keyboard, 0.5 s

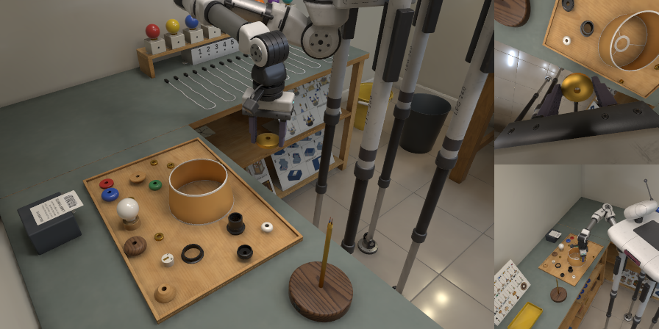R 36 523 770, -1 100 0, -97 -1 26, 57. Base. Camera 762, -2 61 79, 100 3 0

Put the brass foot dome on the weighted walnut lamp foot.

> d65 r21 s111 x6
